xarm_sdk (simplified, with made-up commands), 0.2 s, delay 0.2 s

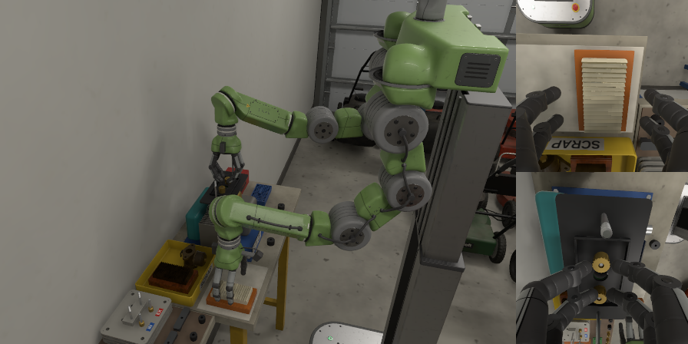R 549 -5 1083, -1 15 -99, -100 -7 0, 21, tips 18 -18 147, 18 19 146, -18 13 144, -18 -13 145. L 439 287 925, 0 0 -100, 1 100 0, 95, tips 19 56 147, 18 -55 147, -18 -55 147, -18 55 147. Base. Camera 156 1040 1771, 23 -83 -51, -96 -27 0
right.set_servo_cartesian([549.5, -5.3, 1083.2, 179.9, 8.6, -85.9])
right.set_gripper_position(142)
right.move_thumb(17.7, -18.4, 146.6)
right.move_index(18.4, 18.6, 146.4)
right.move_middle(-18.4, 12.7, 144.4)
right.move_ring(-18.4, -12.7, 144.7)
left.set_servo_cartesian([439.4, 287.2, 924.6, 179.7, 0.0, 179.3])
left.set_gripper_position(639)
left.move_thumb(18.8, 55.8, 147.2)
left.move_index(18.4, -55.0, 146.9)
left.move_middle(-18.4, -55.2, 146.8)
left.move_ring(-18.4, 55.2, 146.7)
base.move(0.0, 0.0, 0.0)

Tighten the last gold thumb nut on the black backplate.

right.set_servo_cartesian([536.3, -12.6, 1076.7, 179.8, 8.9, -31.5])
right.set_gripper_position(10)
right.move_thumb(18.6, -13.8, 146.6)
right.move_index(18.4, 14.6, 146.4)
right.move_middle(-18.4, 13.5, 146.6)
right.move_ring(-18.4, -12.5, 146.3)
left.set_servo_cartesian([439.2, 287.2, 924.2, 179.8, -0.1, 179.3])
left.move_thumb(18.7, 55.9, 147.2)
left.move_index(18.4, -55.4, 146.8)
left.move_middle(-18.4, -55.6, 146.8)
left.move_ring(-18.4, 55.5, 146.7)
base.move(0.1, -0.1, 0.0)
